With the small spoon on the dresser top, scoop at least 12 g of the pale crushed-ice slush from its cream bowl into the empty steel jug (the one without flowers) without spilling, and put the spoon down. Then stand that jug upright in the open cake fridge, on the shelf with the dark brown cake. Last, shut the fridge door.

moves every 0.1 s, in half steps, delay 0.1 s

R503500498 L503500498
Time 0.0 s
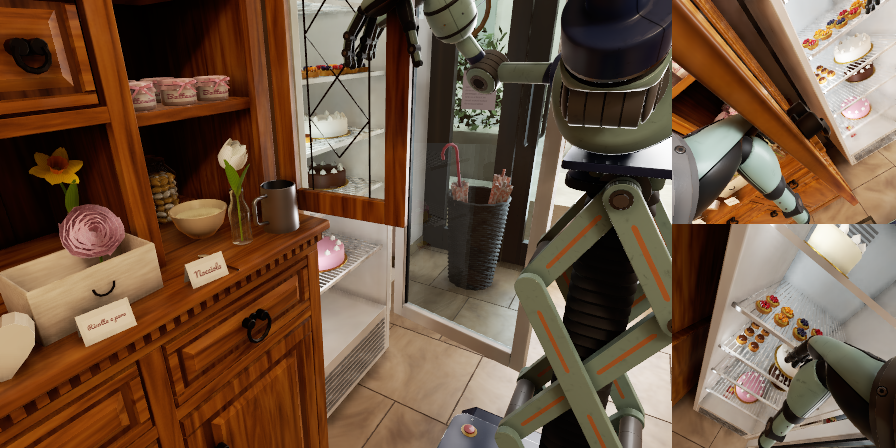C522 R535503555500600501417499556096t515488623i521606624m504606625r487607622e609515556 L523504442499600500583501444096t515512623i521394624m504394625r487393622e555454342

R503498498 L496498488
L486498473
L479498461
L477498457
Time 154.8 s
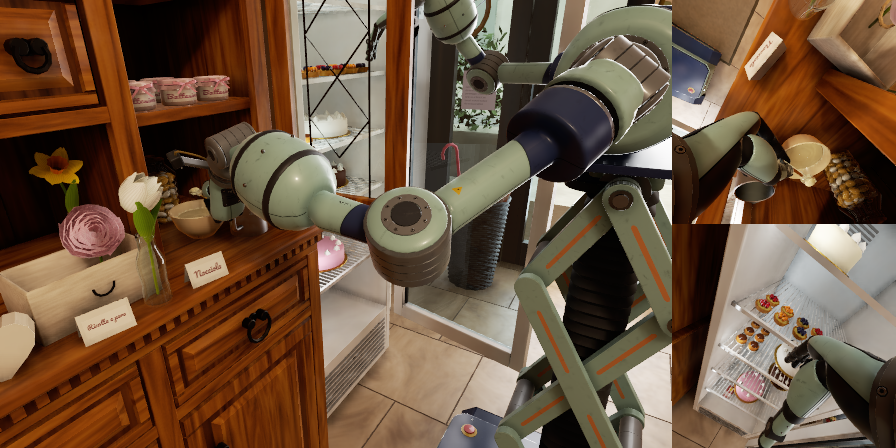C522 R536503555500600501417499556096t515488623i521606624m504606625r487607622e610515556 L436563443445511583485401503000t515460624i516445625m507455562r490457555e525549356

L518498497515500511500
L514498500513500508500
L509498499
hold
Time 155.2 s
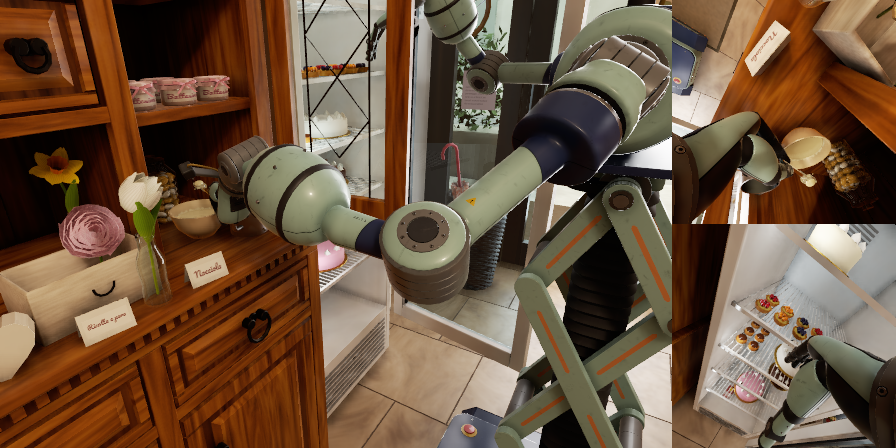C522 R536503555500600501417499556096t515488623i521606624m504606625r487607622e610515556 L439562444445499583491401493000t515460624i516445625m507455562r490457555e529552352

hold
hold
hold
L510498497
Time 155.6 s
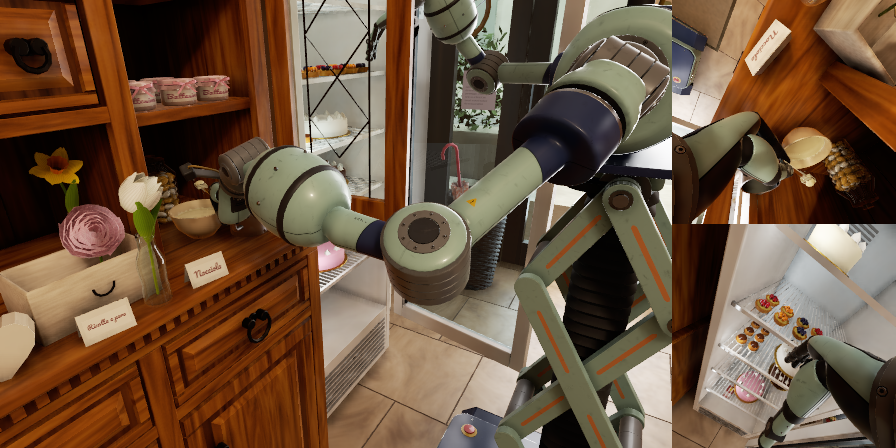C522 R536503555500600501417499556096t515488623i521606624m504606625r487607622e610515556 L439562444445499583492401493000t515460624i516445625m507455562r490457555e529553352

L519496499
L530496501501504502500
L542496500500510500500
L550498501500514500500
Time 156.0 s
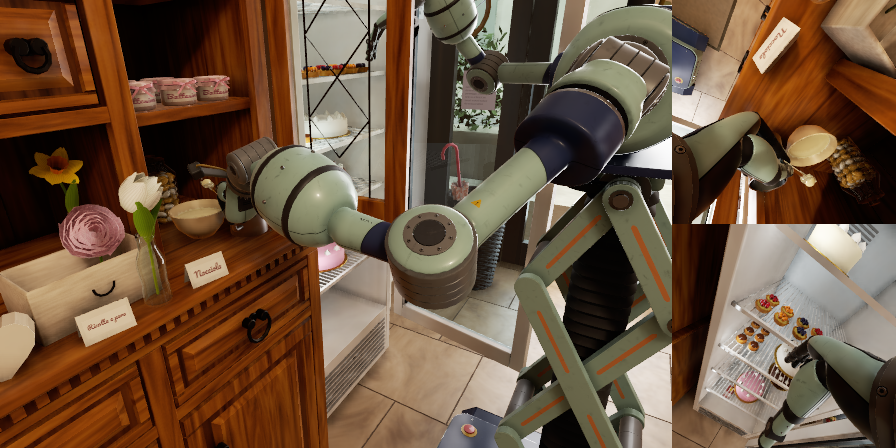C522 R536503555500600501417499556096t515488623i521606624m504606625r487607622e610515556 L443562445447499585492401493000t515460624i516445625m507455562r490457555e530553350

L553498502500516500500
L550498501500514500500
L546498502498510501500e498498501
L536498502497504500500
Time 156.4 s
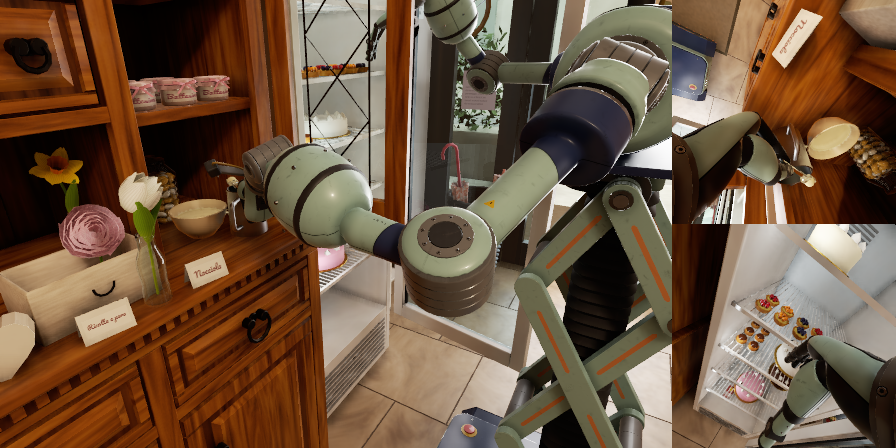C522 R536503555500600501417499556096t515488623i521606624m504606625r487607622e610515556 L454562446456499590491401495000t515460624i516445625m507455562r490457555e533552345

L524498500
hold
L505498497
hold
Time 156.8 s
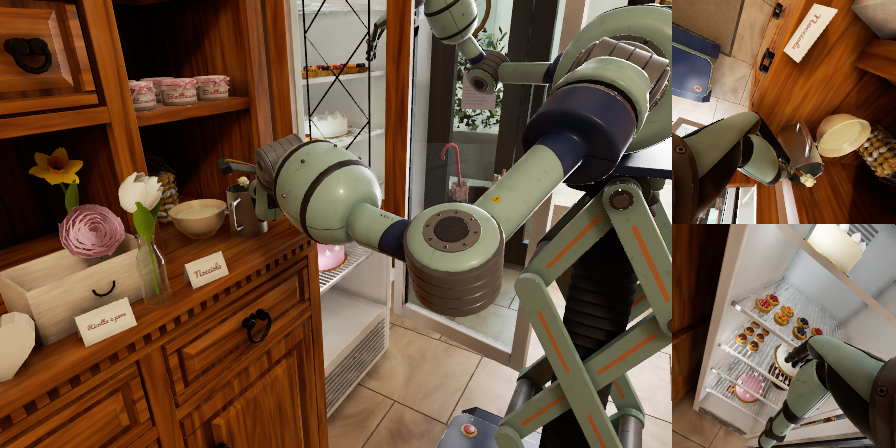C522 R536503555500600501417499556096t515488623i521606624m504606625r487607622e610515556 L458562446457501590491401496000t515460624i516445625m507455562r490457555e534550342

hold
hold
hold
hold
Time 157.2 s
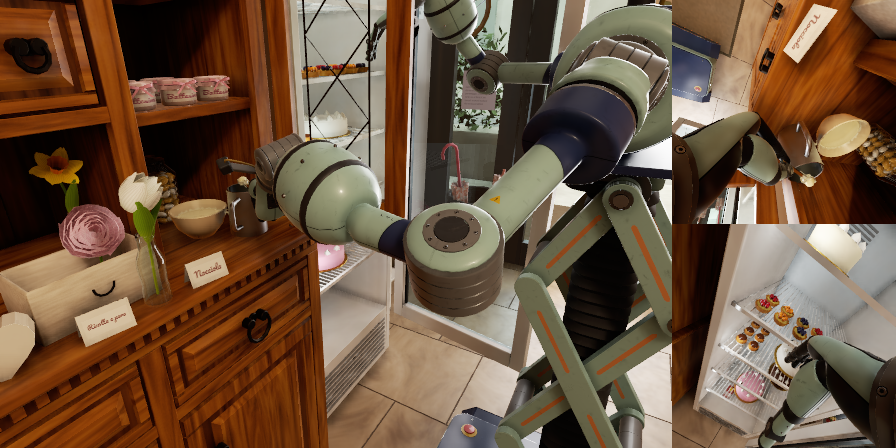C522 R536503555500600501417499556096t515488623i521606624m504606625r487607622e610515556 L458562446457501590491401496000t515460624i516445625m507455562r490457555e534550342

L502492496488502501500
L500484497478504503500
L500476497471504504500
L502476499465504503500
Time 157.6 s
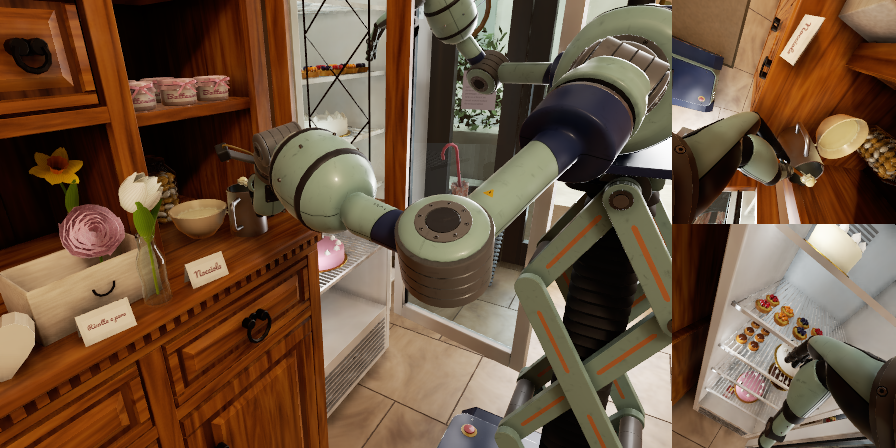C522 R536503555500600501417499556096t515488623i521606624m504606625r487607622e610515556 L458560446459510590492401507000t515460624i516445625m507455562r490457555e532548343

L501474502465504503500
L500474503463504504500
L501474504463504504500
L502474506466504504500
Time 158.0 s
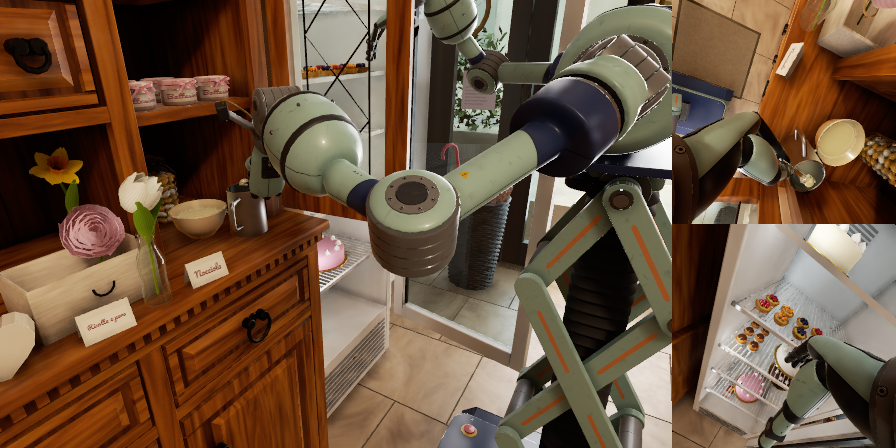C522 R536503555500600501417499556096t515488623i521606624m504606625r487607622e610515556 L458556447461533586495406535000t515460624i516445625m507455562r490457555e525543351

L501478509467504506500
L501480509467506509500
L501486504470512514500
L500490503477518519500
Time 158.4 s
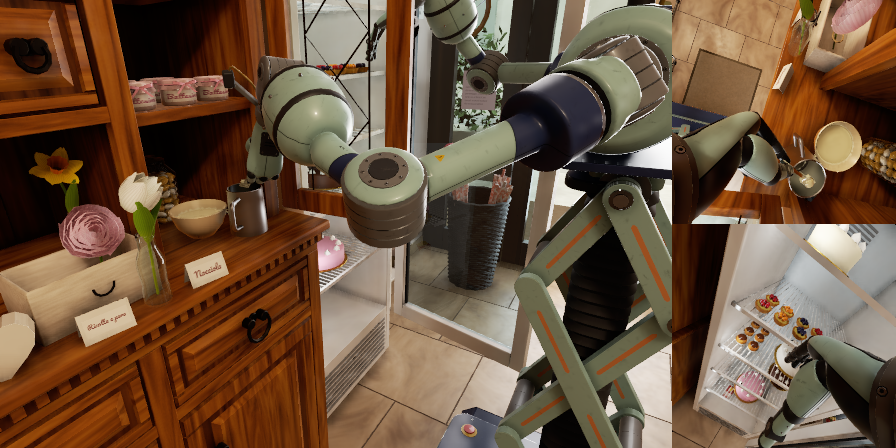C522 R536503555500600501417499556096t515488623i521606624m504606625r487607622e610515556 L458552449462552577503418557000t515460624i516445625m507455562r490457555e519539361

L500494500481520521500
L500494500481520521500
L500494500479520522500
L500492503480520524500
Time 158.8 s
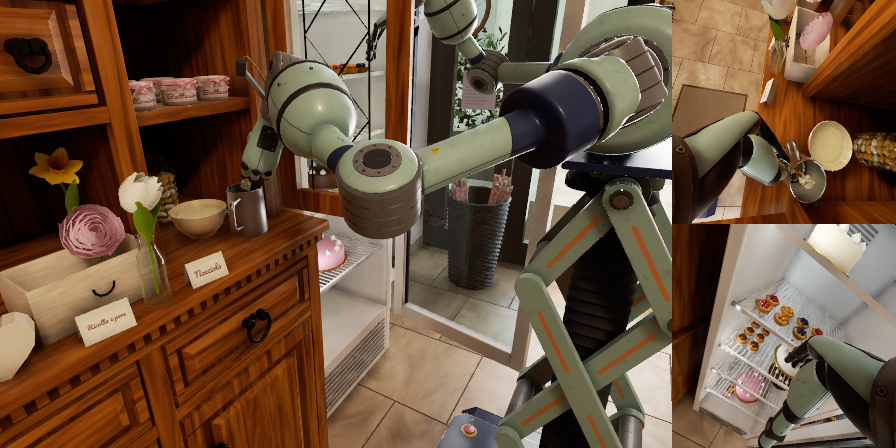C522 R536503555500600501417499556096t515488623i521606624m504606625r487607622e610515556 L457551449465559573524430568000t515460624i516445625m507455562r490457555e517537363

L501494502482520523500
L501494502481520521500
L501494502479520522500e491492519
L502494503479520522500
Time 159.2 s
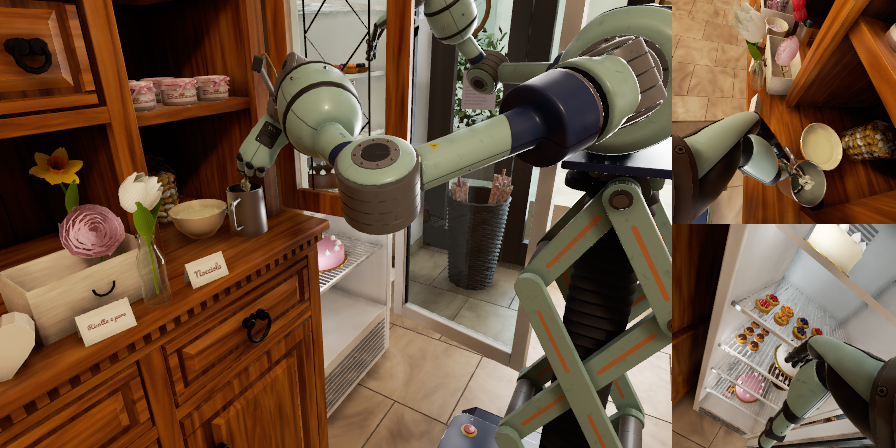C522 R536503555500600501417499556096t515488623i521606624m504606625r487607622e610515556 L457550450465564569546447572000t515460624i516445625m507455562r490457555e517535363

L502494503484516519500
L504494502486514515500
L503496500491508509500
hold
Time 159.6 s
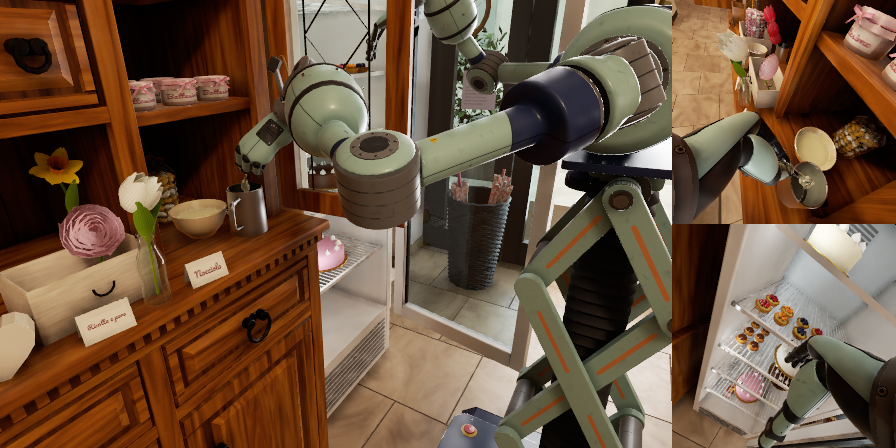C522 R536503555500600501417499556096t515488623i521606624m504606625r487607622e610515556 L457550451464568565560464571000t515460624i516445625m507455562r490457555e517533362

Lt503487495
hold
hold
hold
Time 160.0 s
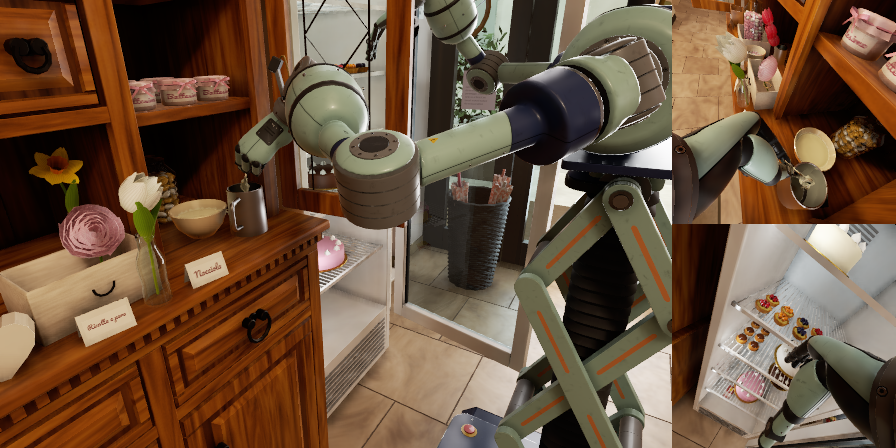C522 R536503555500600501417499556096t515488623i521606624m504606625r487607622e610515556 L456550451464567565561464571000t515460624i516445625m507455562r490457555e517533362

hold
hold
hold
hold
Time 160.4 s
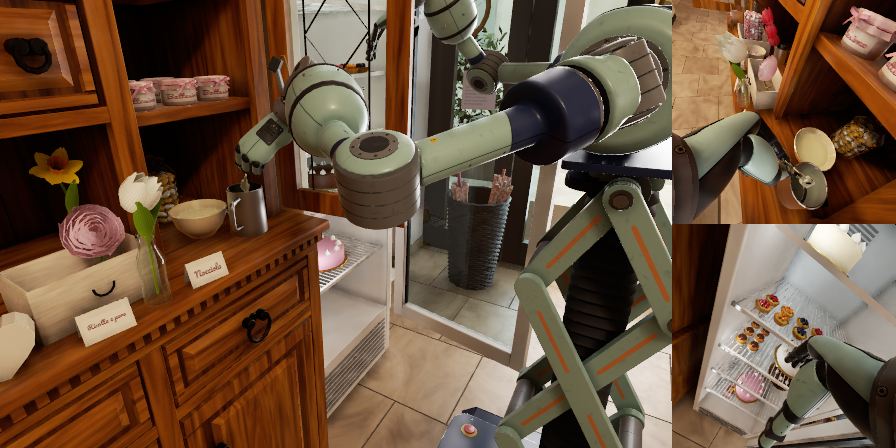C522 R536503555500600501417499556096t515488623i521606624m504606625r487607622e610515556 L457550451464567565561464571000t515460624i516445625m507455562r490457555e517533362

L503498498
hold
L502500496507496495500
L500502493513492491500
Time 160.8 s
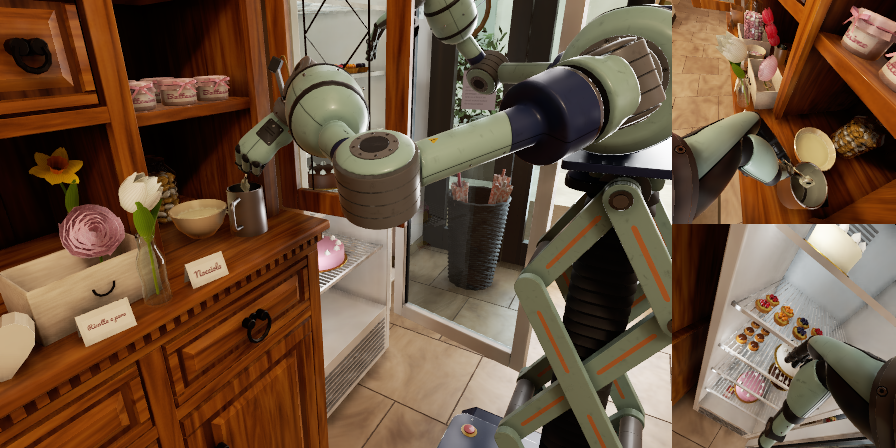C522 R536503555500600501417499556096t515488623i521606624m504606625r487607622e610515556 L457550451464567565560463571000t515460624i516445625m507455562r490457555e517533362

L500502490520488486500
L500504490523484481500
L500504490525484480500
L500504490525484480500
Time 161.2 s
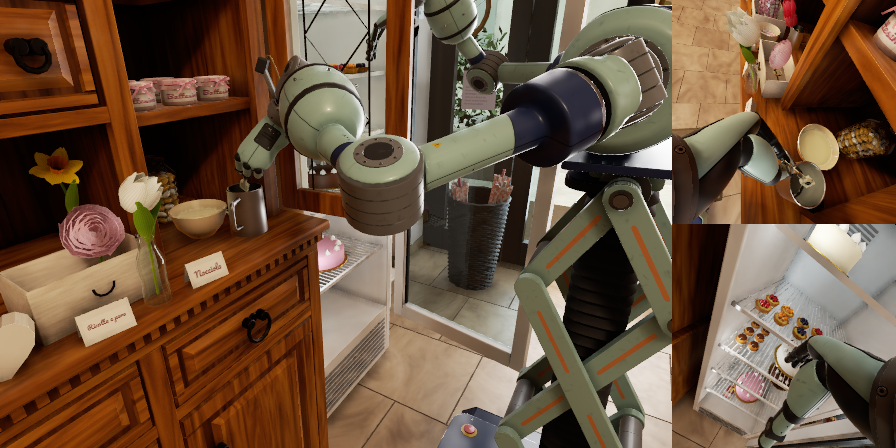C522 R536503555500600501417499556096t515488623i521606624m504606625r487607622e610515556 L456551450465561571547446569000t515460624i516445625m507455562r490457555e517535361

L502506489525484480500
L503506490525484480500
L504506492525484480500e500510510
L504506492525484480500e500510510
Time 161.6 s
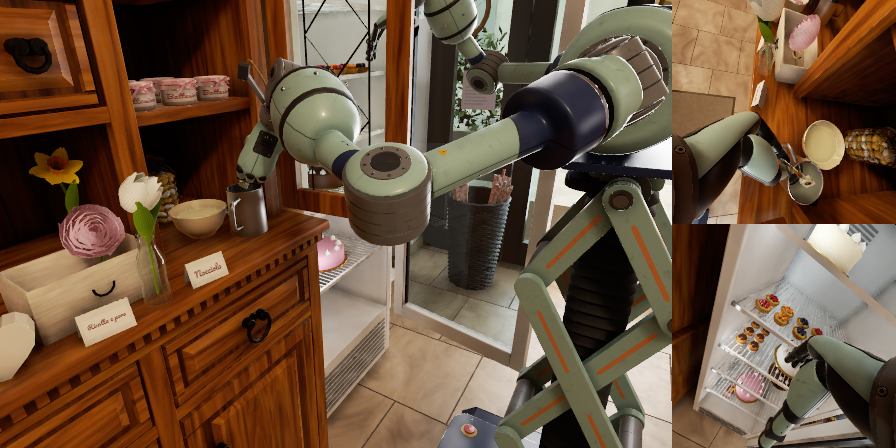C522 R536503555500600501417499556096t515488623i521606624m504606625r487607622e610515556 L456552448465552578529427562000t515460624i516445625m507455562r490457555e519537358

L503506493525482480500e500514510
L505508494525482480500
L505506494526484481500
L504504495526484481500
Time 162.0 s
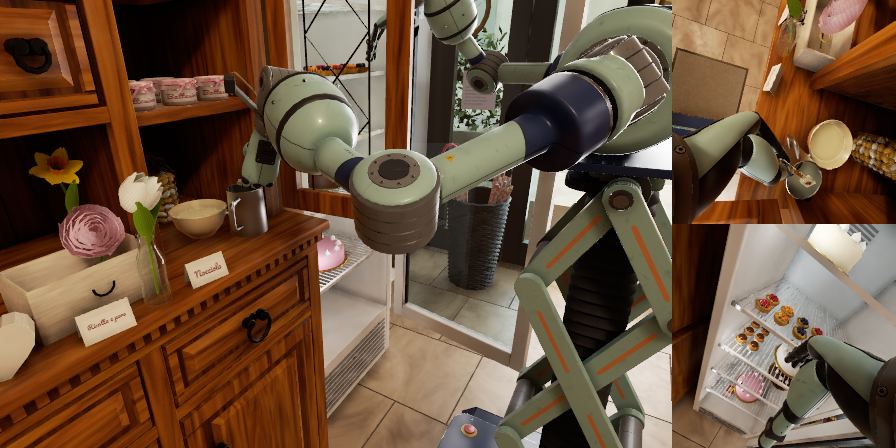C522 R536503555500600501417499556096t515488623i521606624m504606625r487607622e610516556 L456553447462543582509413549000t515460624i516445625m507455562r490457555e521538355

L495506493525484480500
L481506491524482478500
L463504490521482478500
L445502488518482477500
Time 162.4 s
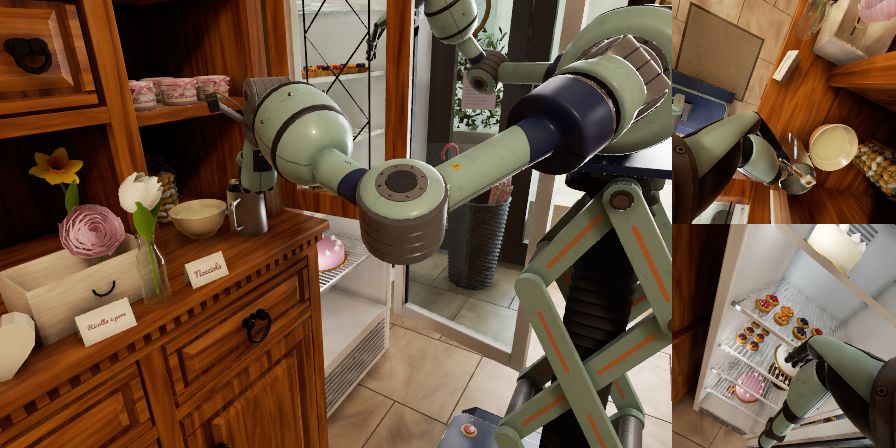C522 R536503555500600501417499556096t515488623i521606624m504606625r487607622e610515556 L453555446457534584489406532000t515460624i516445625m507455562r490457555e522540354

L442502485507482478500
L452504485494484477500
L462504485483486480500
L468506486474490481500
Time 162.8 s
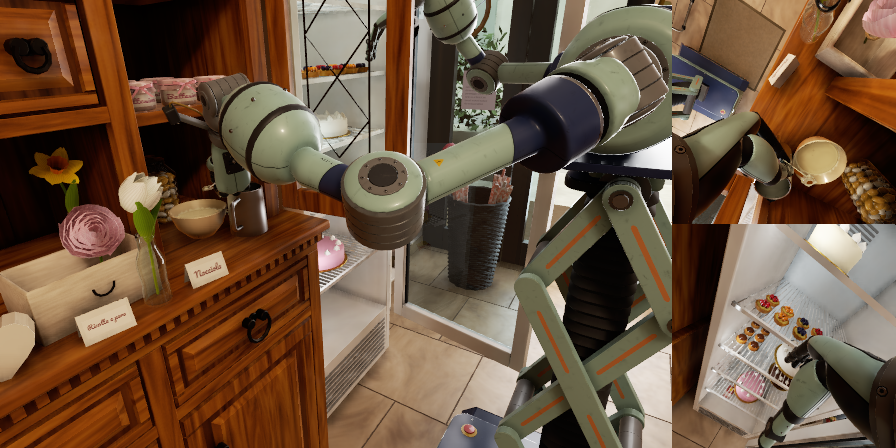C522 R536503555500600501417499556096t515488623i521606624m504606625r487607622e610515556 L440556443453540579469409528000t516460624i516445625m507455562r490457555e518540362

L477518495473492483500
L486536505476496483500
L491546511482498488500
L492544516488498494500
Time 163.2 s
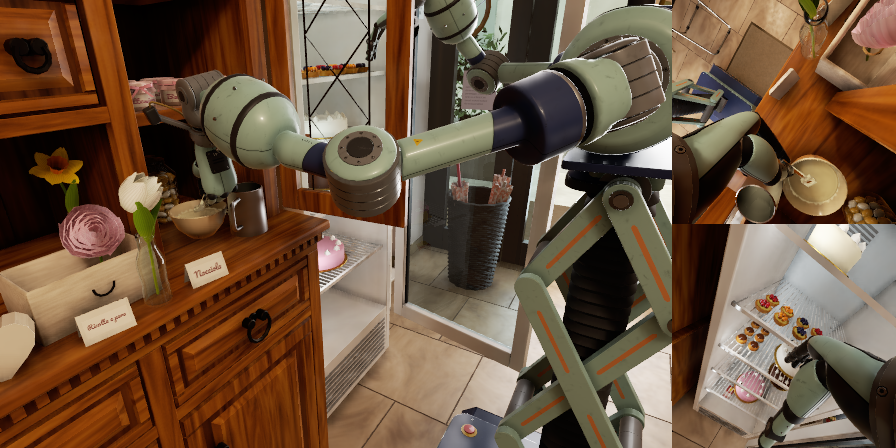C522 R536503555500600501417499556096t515488623i521606624m504606625r487607622e610515556 L435563443457560568456421543000t516460624i516445625m507455562r490457555e513535376

L493536515492500496500
L497526512
L502516506502498503500
L506506498509498509500
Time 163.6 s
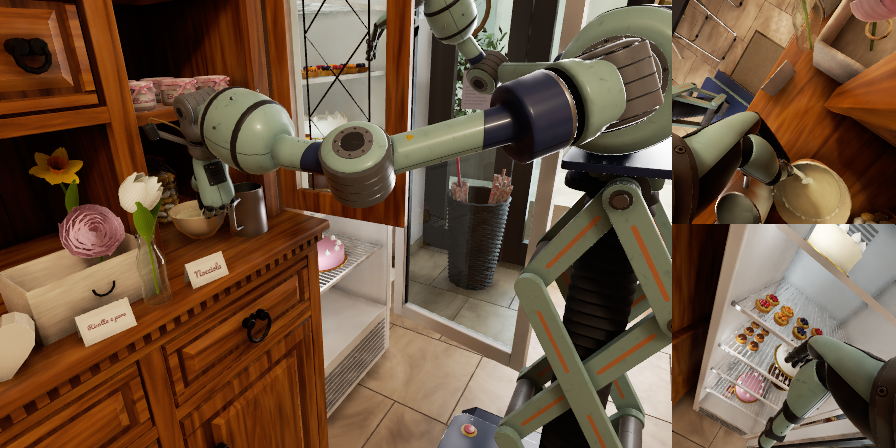C522 R536503555500600501417499556096t515488623i521606624m504606625r487607622e610515556 L433571446459564565454424546000t516460624i516445625m507455562r490457555e512535385

L509500491518500514500
L509498491526500519500
L509498491530500521500e517528461
L510498493531500522500
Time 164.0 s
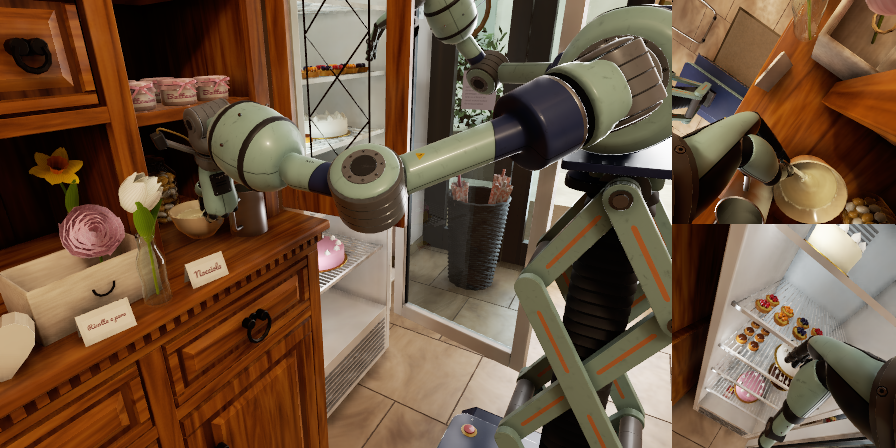C522 R536503555500600501417499556096t515488623i521606624m504606625r487607622e610515556 L433571446452550572463414535000t516460624i516445625m507455562r490457555e515540376

L509494491531500522500
L510490490532500521500
L511484487527500517500
L511482487522500514500
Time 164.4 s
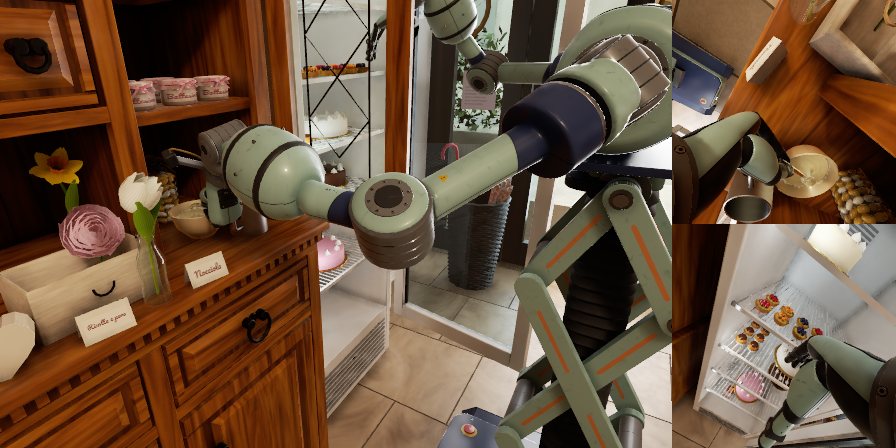C522 R536503555500600500417499556096t515488623i521606624m504606625r487607622e610515556 L434568445446524581478403514000t516460624i516445625m507455562r490457555e521547362

L507484490514500510500
L505488494
L503488498
L503488498
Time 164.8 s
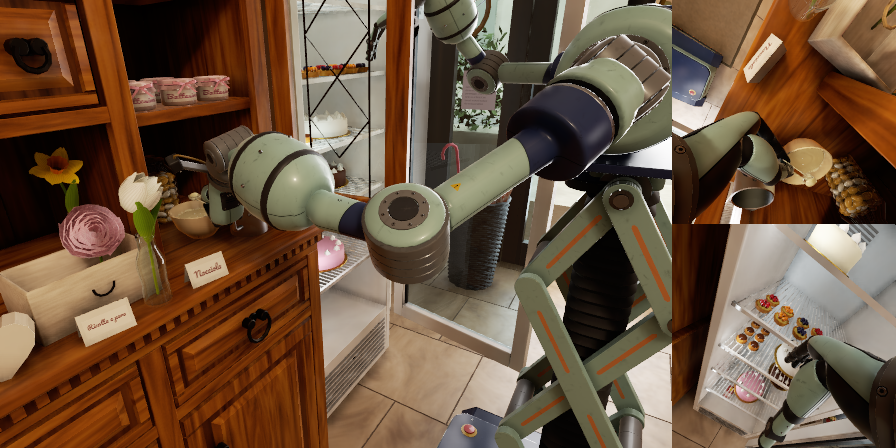C522 R536503555500600501417499556096t515488623i521606624m504606625r487607622e610515556 L435565443445514582483402506000t516460624i516445625m507455562r490457555e524548357

L505490497501500502500
L509490496505500504500
L515492497512500506500
L518496497514500510500
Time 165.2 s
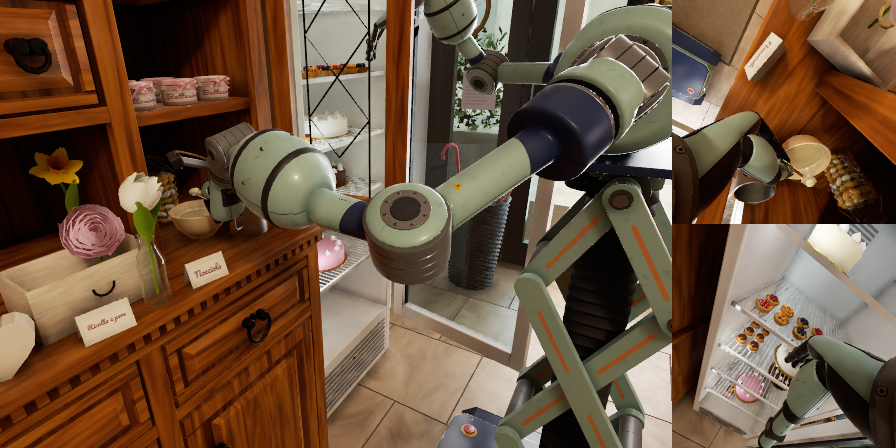C522 R536503555500600501417499556096t515488623i521606624m504606625r487607622e610515556 L436563443445511583485401503000t516460624i516445625m507455562r490457555e525548356

L519500499514500510500
L514500500513500508500
L508498497509500506500t501487496
L505498497
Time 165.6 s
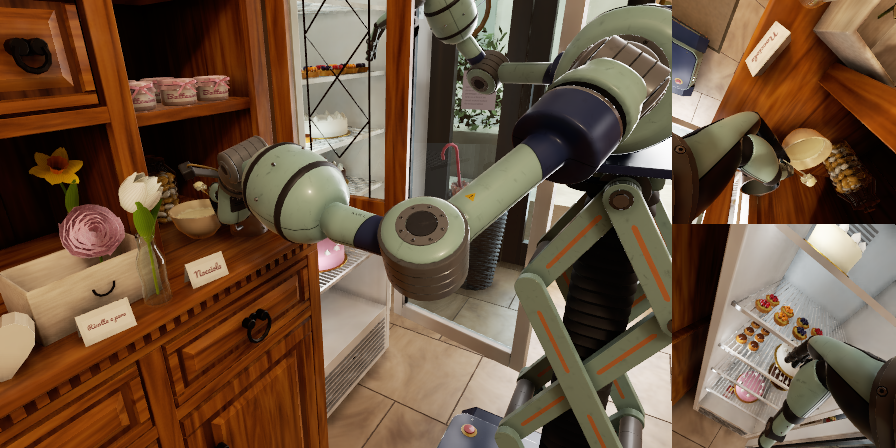C522 R536503555500600501417499556096t515488623i521606624m504606625r487607622e610515556 L439562444445500583491401494000t516460624i516445625m507455562r490457555e529551351

hold
hold
hold
hold
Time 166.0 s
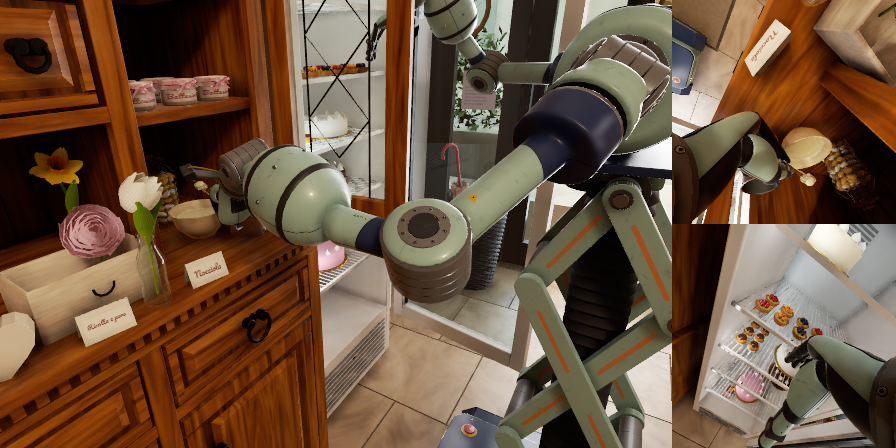C522 R536503555500600501417499556096t515488623i521606624m504606625r487607622e610515556 L439562444445499583492401493000t515460624i516445625m507455562r490457555e529551351

hold
hold
L510496497
L519496499
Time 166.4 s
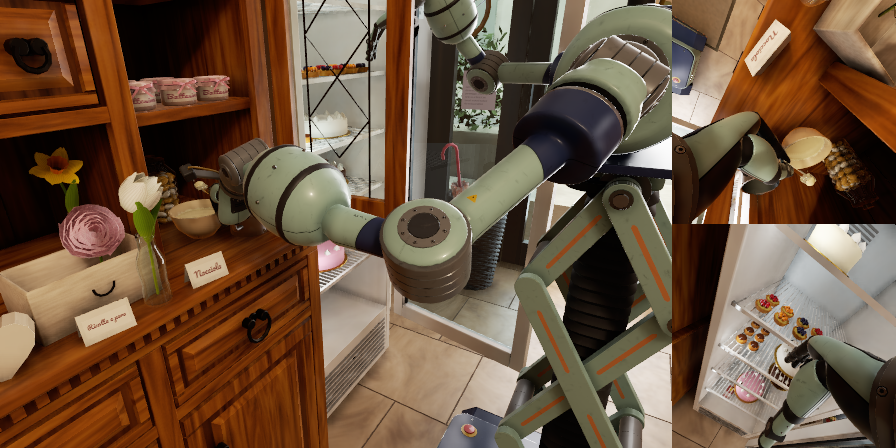C522 R536503555500600501417499556096t515488623i521606624m504606625r487607622e610515556 L439562444445499583492401493000t515460624i516445625m507455562r490457555e529551351

L530496501498504501500
L541496503498510501500
L550496501500514500500
L554496500500516500500
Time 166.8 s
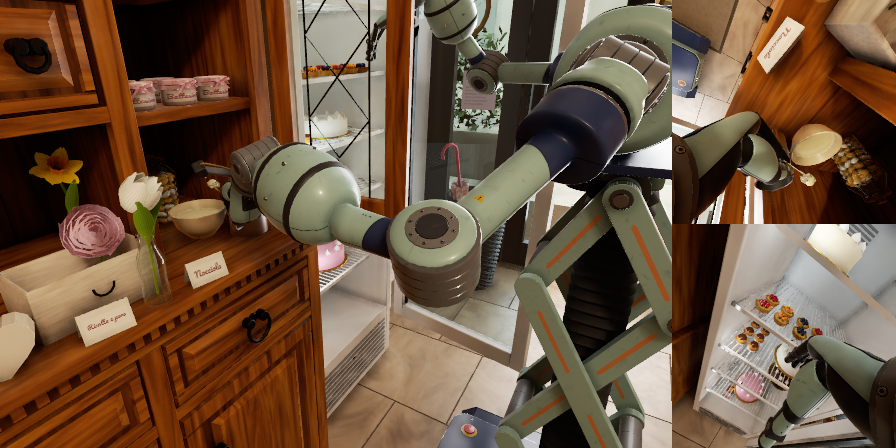C522 R536503555500600501417499556096t515488623i521606624m504606625r487607622e610515556 L446562445449499586492400494000t515460624i516445625m507455562r490457555e531551348

L551498503500514500500
L546498502499508498500
L536498502499504498500
L524498500e492502513
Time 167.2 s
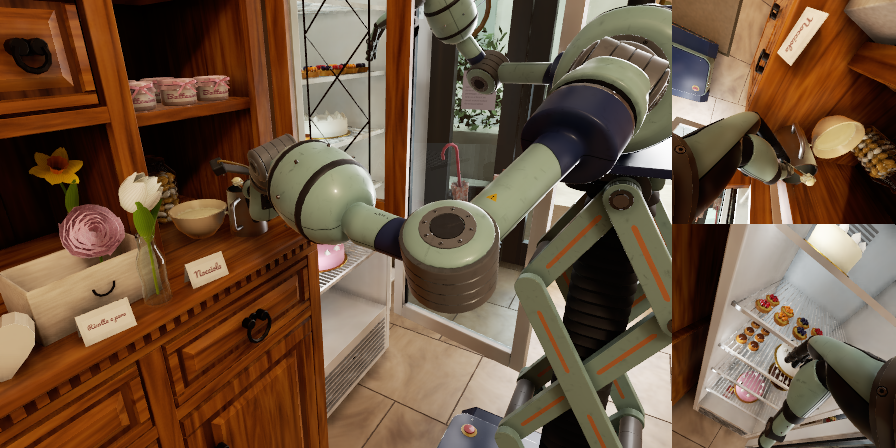C522 R536503555500600501417499556096t515488623i521606624m504606625r487607622e610515556 L456562446456500590491401496000t515460624i516445625m507455562r490457555e533549343

L513500498
hold
hold
L502498496500500500500
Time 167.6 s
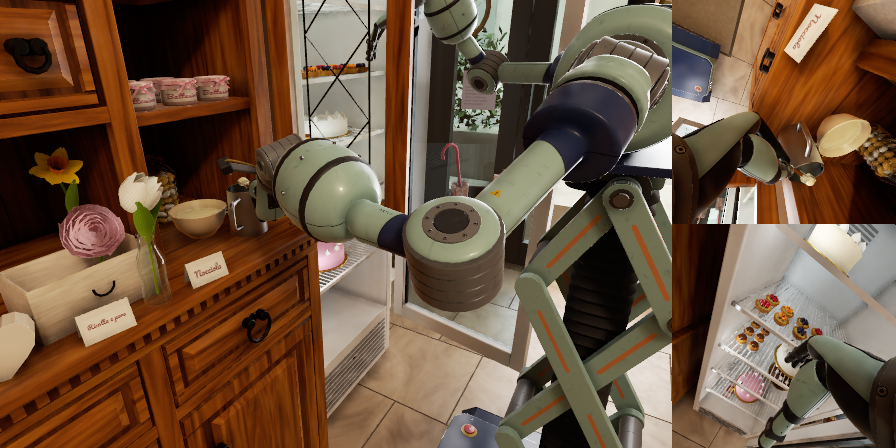C522 R536503555500600501417499556096t515488623i521606624m504606625r487607622e610515557 L459562446457501590491401496000t515460624i516445625m507455562r490457555e534547341

hold
hold
hold
L502490496488502501500
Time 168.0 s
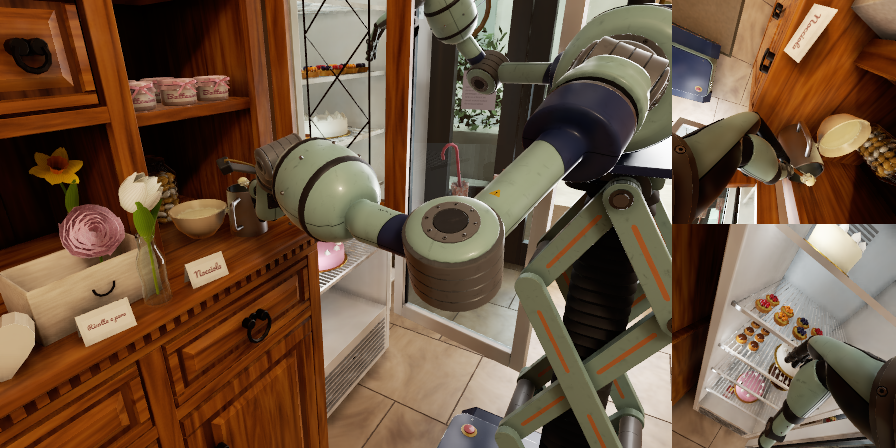C522 R536503555500600501417499556096t515488623i521606624m504606625r487607622e610515556 L458562446457501590490401496000t515460624i516445625m507455562r490457555e534547341

L500482497478502503500
L499476498471502504500
L499476498465504503500
L500472500463504504500
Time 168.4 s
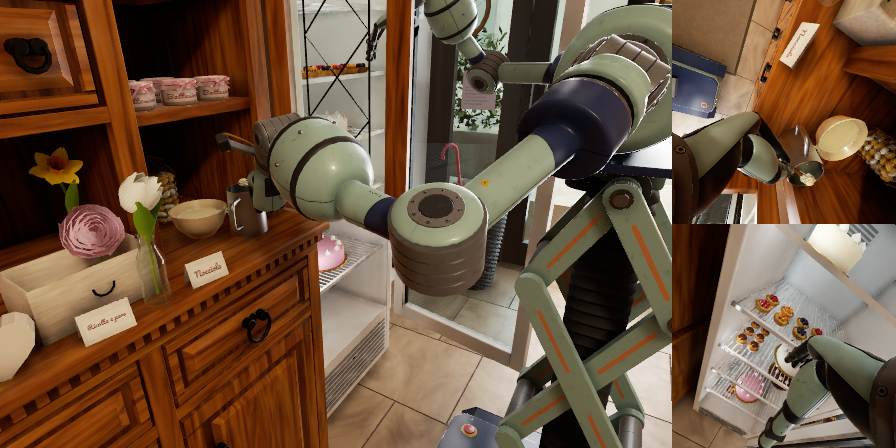C522 R536503555500600501417499556096t515488623i521606624m504606625r487607622e610515556 L458559446459516590493401514000t515460624i516445625m507455562r490457555e530545344

L502474503465504503500
L501474504465504503500
L500476507465506506500
L501478509466506507500
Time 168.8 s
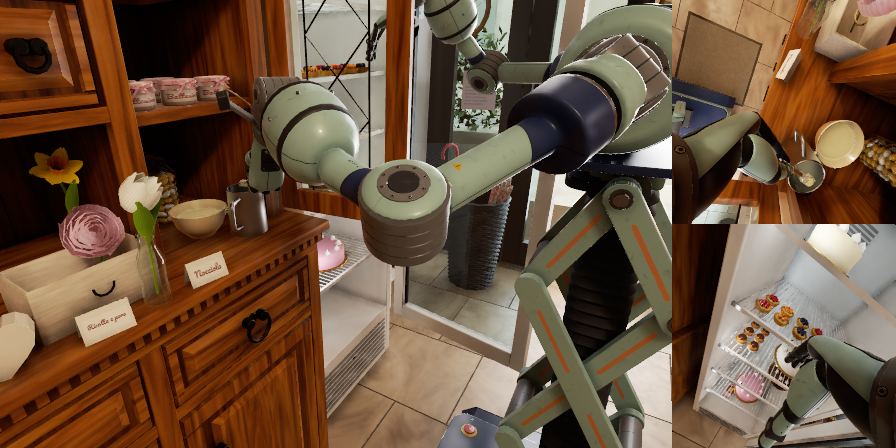C522 R536503555500600501417499556096t515488623i521606624m504606625r487607622e610515556 L458554447461539583496409541000t515460624i516445625m507455562r490457555e523540353

L501480509466506507500
L501484504472512513500
L500490503477518519500
L500494500481520521500
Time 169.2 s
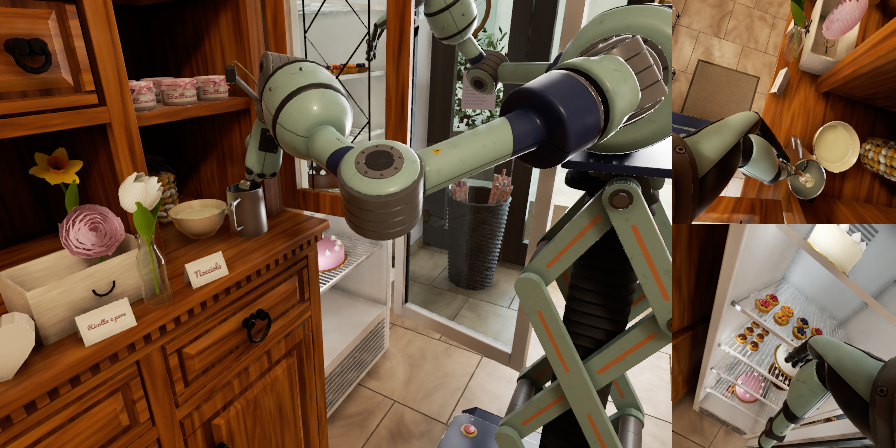C522 R536503555500600501417499556096t515488623i521606624m504606625r487607622e610515557 L457552449463554575508421561000t515460624i516445625m507455562r490457555e518537362

L500494500481520521500
L500494500480520524500
L501494502480520524500
L501494502481520521500
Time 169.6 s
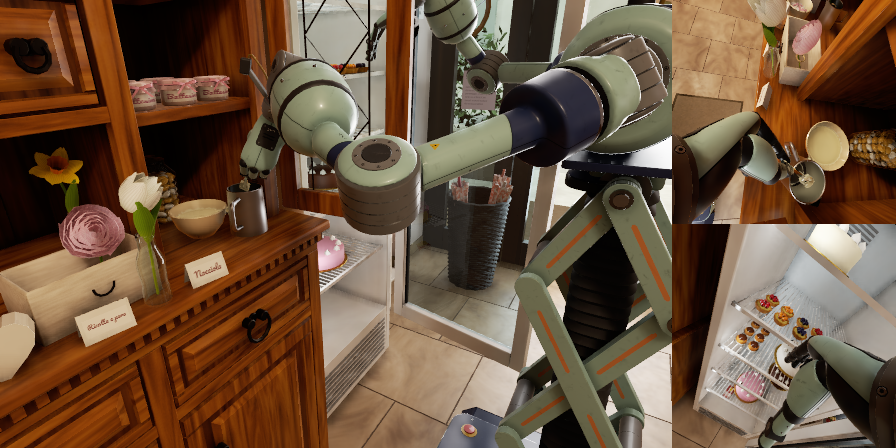C522 R536503555500600501417499556096t515488623i521606624m504606625r487607622e610515556 L457551449465560572530435569000t515460624i516445625m507455562r490457555e517535363

L500494503481520521500
L502494503479520522500
L502494503479518522500e491494519
L502494503484516519500
